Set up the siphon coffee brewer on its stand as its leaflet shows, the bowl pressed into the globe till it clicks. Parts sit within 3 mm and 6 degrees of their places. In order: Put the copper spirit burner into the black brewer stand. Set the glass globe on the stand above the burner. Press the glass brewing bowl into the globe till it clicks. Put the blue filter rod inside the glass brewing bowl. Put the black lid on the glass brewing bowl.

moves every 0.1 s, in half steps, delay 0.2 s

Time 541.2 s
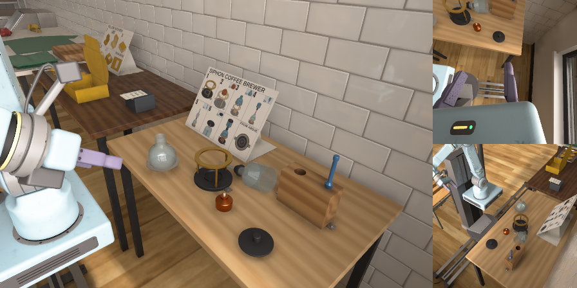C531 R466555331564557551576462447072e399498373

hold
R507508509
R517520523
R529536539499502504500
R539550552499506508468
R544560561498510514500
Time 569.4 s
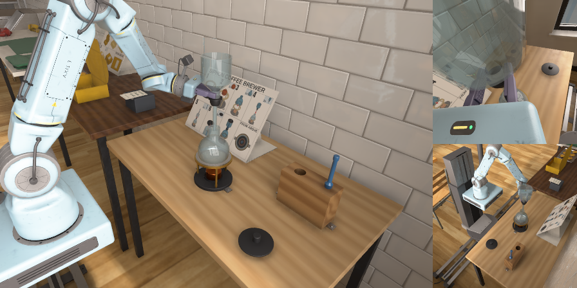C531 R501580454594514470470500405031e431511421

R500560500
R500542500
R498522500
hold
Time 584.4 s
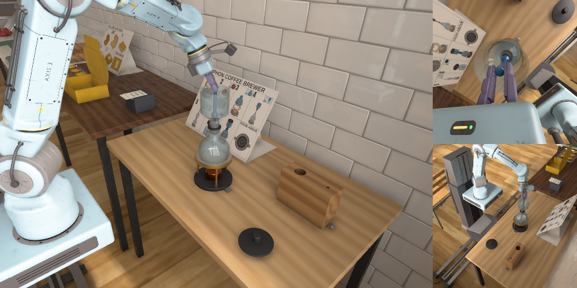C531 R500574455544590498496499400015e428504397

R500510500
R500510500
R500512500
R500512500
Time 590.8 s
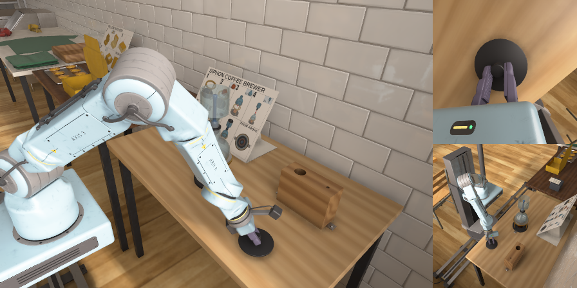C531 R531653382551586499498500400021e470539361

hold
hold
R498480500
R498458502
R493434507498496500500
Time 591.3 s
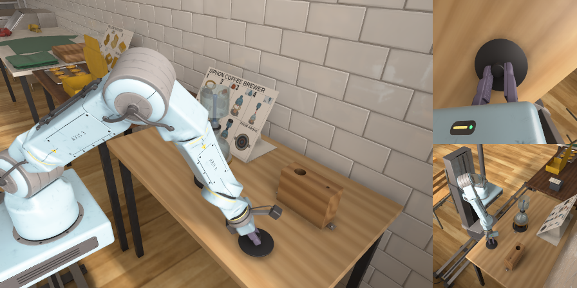C531 R531652382551586499498500400021e469537362

R486420512496494499500
R481408517494494499500
R479410519494492499500
R483432518496492499500e449450559
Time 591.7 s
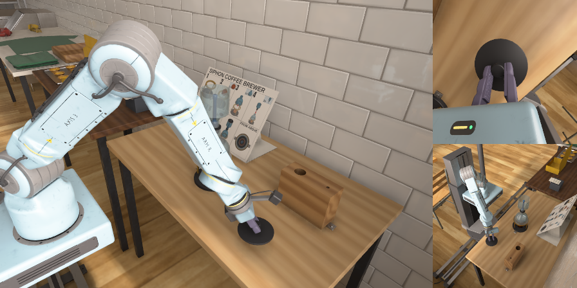C531 R529637383552586499501498400021e459523373

R488460510496496499500
R495476507496498499500
R495476509498496500500
R493476507498496500500
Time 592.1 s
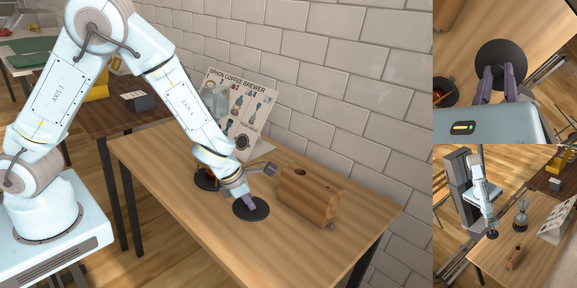C531 R526624387552585498506494400021e450515384

R493476507e481488562
R493474509498498500500e479490562
R492470511496496497500e476490555
R490460513496494497500e464488553
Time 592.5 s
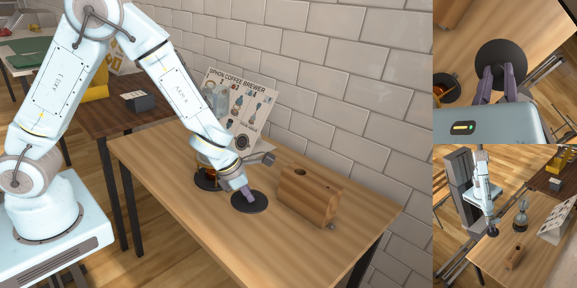C531 R524619389552585499508493401021e445512397

R485448520496494499500e452484554
R480442523496492501500e447482547
R480434527496490499500e442480540
R480428529494490499500e434478535
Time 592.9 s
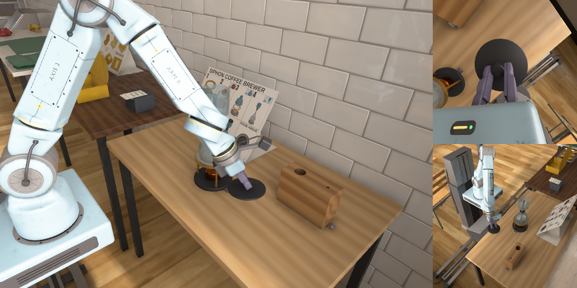C531 R521609393553585499513490401021e436509408

R476422537494490499500e429478526
R476420541496488499500e429480518
R475416547498486500500
R474414553498486502500
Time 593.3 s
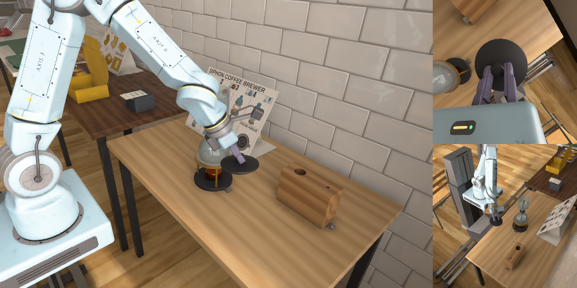C531 R516593400554584500521487403021e420504413

R473416559500484502500
R473420563502482502500
R472424569504482503500
R469432576506480503500
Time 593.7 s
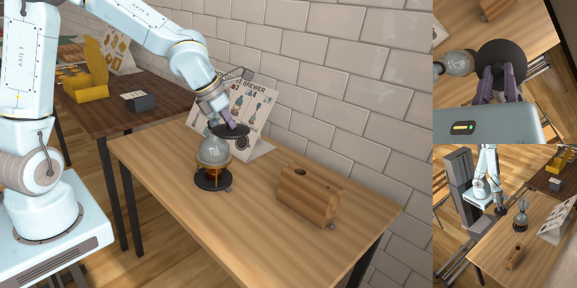C531 R510575411553585506533487406021e407500411

R464444584509478505500
R457458589513478508500e477494480
R454476590513482508500e474500512
R455494586510488503500e471504534
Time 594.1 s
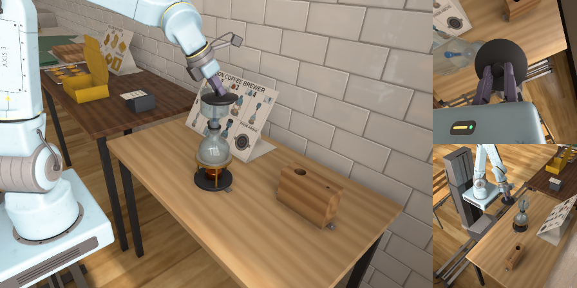C531 R503561428548586519547493412021e400498404

R461508571506494501500
R472514553
R485512530
R494506513
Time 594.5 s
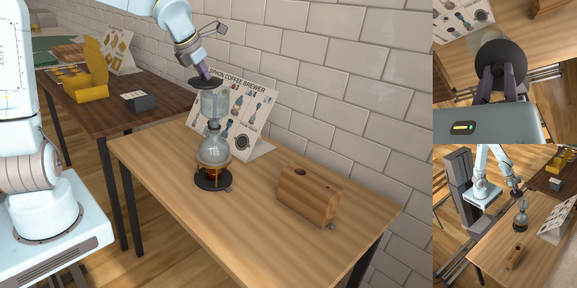C531 R493560445544586527554499416021e394499410

hold
hold
hold
R515500510
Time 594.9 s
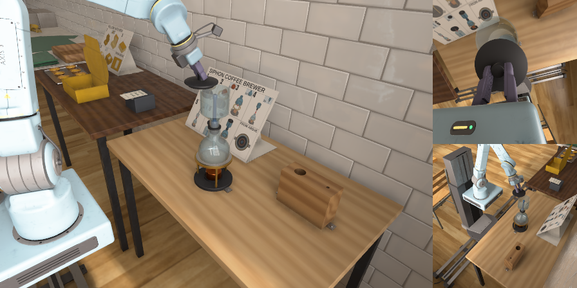C531 R492561448544586527554500416021e394499411

R531502523
R540506530
R538506528
R529512520
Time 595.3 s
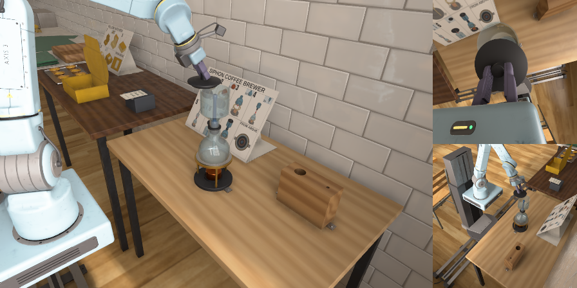C531 R496562451543586527554500416021e398501418

R518520515
R509522507
R504522503
R500518500
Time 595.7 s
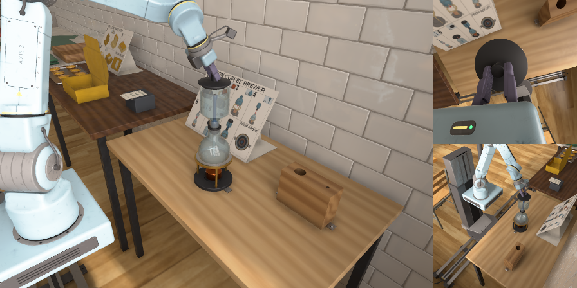C531 R502565455543586527554500416021e402504424

R498516500
hold
hold
hold
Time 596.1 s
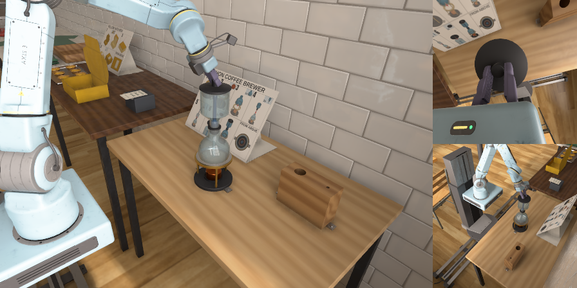C531 R502569456544586527554500416021e403504425

R500500500500500500515
hold
hold
hold
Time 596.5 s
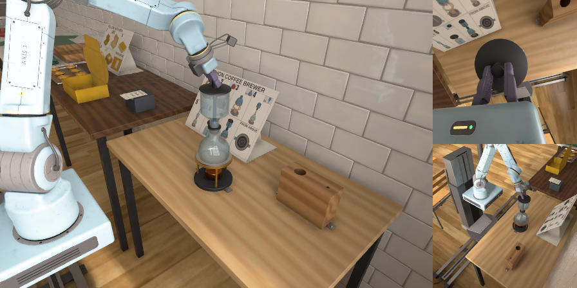C531 R502569456544586527554500416027e403504425

R503500496
R505500491
R502492486
R492478487
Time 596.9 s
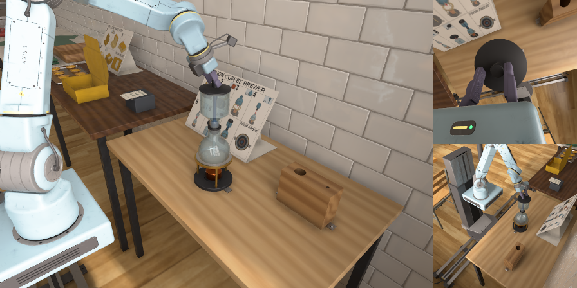C531 R503569455544586527554500416036e403504425

R486462482
R490450468
R503448450500500500536
R524456435
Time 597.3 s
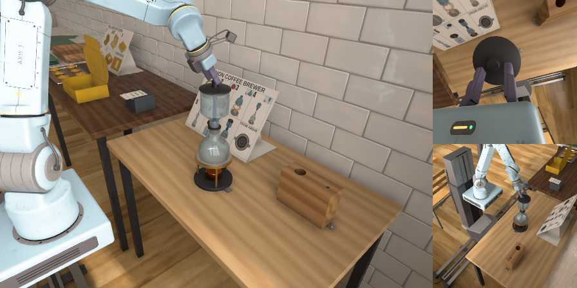C531 R501563451544586527554499416036e400502419

R539466429
R540474433
R534480446
R526486459
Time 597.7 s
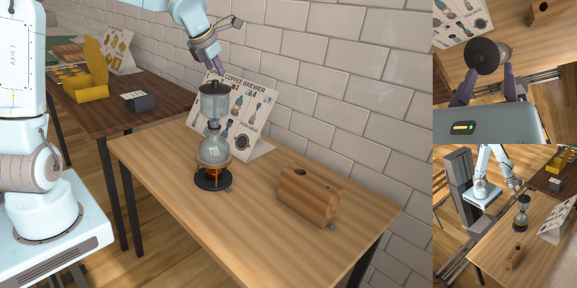C531 R506554437544586527554500416064e405500413

R516492476
hold
hold
hold
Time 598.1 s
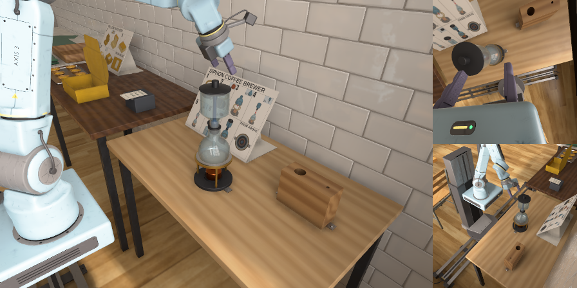C531 R511551429544586527554499416072e408501413

hold
hold
hold
hold
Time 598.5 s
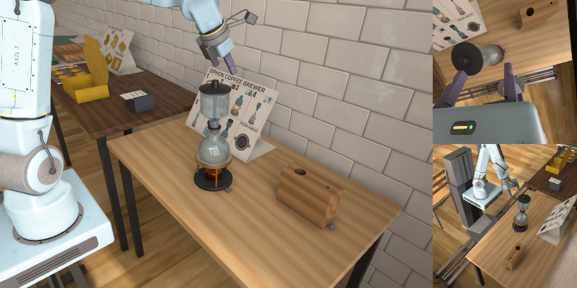C531 R511551429544586527554499416072e408501413

hold
hold
hold
hold
